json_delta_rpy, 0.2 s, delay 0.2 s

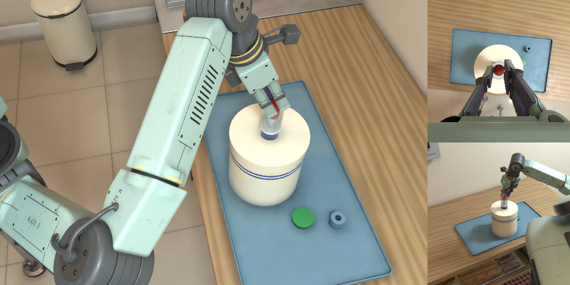R 681 210 273, 35 20 -91, 50 -87 0, 21. Camera 691 -310 853, -13 57 -81, 98 21 -1

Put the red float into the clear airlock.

{"arm": {"grip": 0.28}}
